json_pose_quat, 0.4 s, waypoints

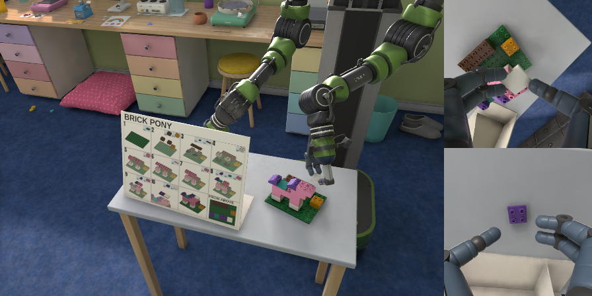R 397 -420 47, 0 0 -100, -15 99 0, 43, tips 0 -30 129, 12 30 130, -12 29 130. L 522 -69 139, 4 3 -100, 88 47 5, 27, tips 0 22 129, 12 -22 131, -12 -22 131. Base. Camera 1244 -96 848, -72 -26 -65, -30 95 -5
{"right": {"position": [0.397, -0.420, 0.047], "rotation": [0.001, 0.076, -0.997, -0.001], "gripper": 0.043, "thumb": [0.000, -0.030, 0.129], "index": [0.012, 0.030, 0.130], "middle": [-0.012, 0.029, 0.130]}, "left": {"position": [0.522, -0.069, 0.139], "rotation": [0.011, 0.517, 0.856, 0.023], "gripper": 0.027, "thumb": [0.000, 0.022, 0.129], "index": [0.012, -0.022, 0.131], "middle": [-0.012, -0.022, 0.131]}, "base": [0.000, 0.000, 0.000]}

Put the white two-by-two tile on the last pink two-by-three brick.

{"right": {"rotation": [0.001, 0.079, -0.997, 0.002], "thumb": [0.000, -0.031, 0.129], "middle": [-0.012, 0.030, 0.131]}, "left": {"position": [0.543, -0.090, 0.130], "rotation": [0.015, 0.531, 0.847, 0.022], "gripper": 0.012, "thumb": [0.000, 0.017, 0.126], "index": [0.012, -0.017, 0.129], "middle": [-0.012, -0.018, 0.129]}}
